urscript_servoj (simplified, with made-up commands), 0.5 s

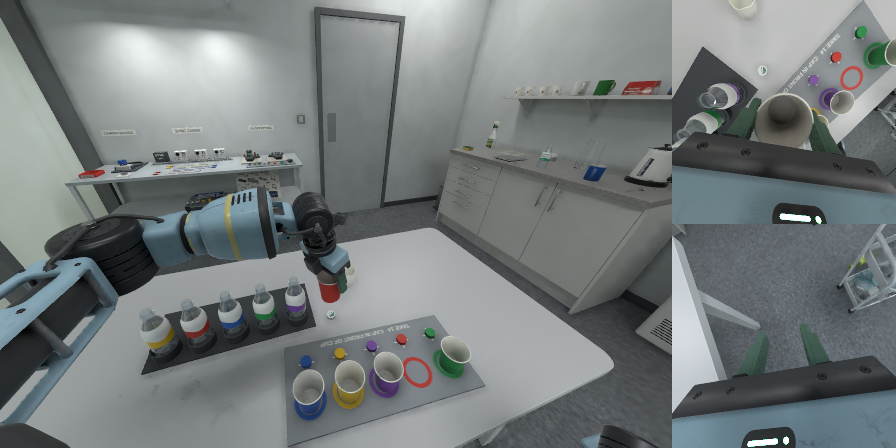R joints 62 66 -73 117 -149 95 125, 399 -440 59, 19 -54 -82, -94 -35 1, 44. L joints 111 33 -89 92 -97 78 28, 574 138 251, 22 -12 -97, -52 -86 -1, 62. Torso joints 456. Base. Camera 171 23 648, 84 22 -49, 25 -97 0
right: servoj([1.0741, 1.1462, -1.2688, 2.0414, -2.6028, 1.6498, 2.1801])
right: rq_move(152)
left: servoj([1.9335, 0.5784, -1.5545, 1.5977, -1.6910, 1.3695, 0.4878])
left: rq_move(111)
set_torso([0.456])
set_base([0.000, 0.000, 0.0000])

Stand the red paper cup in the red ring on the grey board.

right: servoj([1.0740, 1.1464, -1.2689, 2.0426, -2.6026, 1.6503, 2.1804])
left: servoj([1.8691, 0.2471, -1.5809, 1.3911, -1.7228, 1.3002, 0.3880])
left: rq_move(113)
